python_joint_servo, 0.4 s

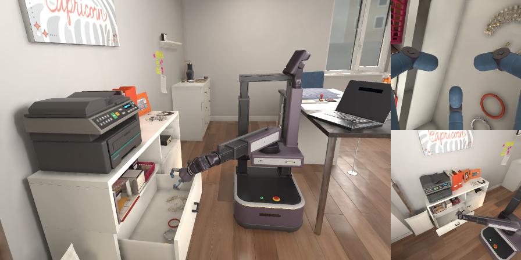R joints 41 98 98 -48 -75 -104, 465 -592 201, -27 -72 -64, 21 60 -77, 46, tips 0 -31 133, 27 15 133, -27 15 133. Torso joints 187. Camera 1621 -246 920, -93 -17 -31, -16 99 -4
arm.servo_j([0.711, 0.098, 0.098, -0.846, -1.305, -1.813])
arm.gripper.move(0.046)
arm.move_thumb(0.000, -0.031, 0.133)
arm.move_index(0.027, 0.015, 0.133)
arm.move_middle(-0.027, 0.015, 0.133)
torso.move(0.187)

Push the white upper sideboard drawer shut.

arm.servo_j([0.508, 0.096, 0.096, -1.066, -1.459, -1.458])
arm.move_index(0.027, 0.016, 0.133)
arm.move_middle(-0.027, 0.016, 0.133)
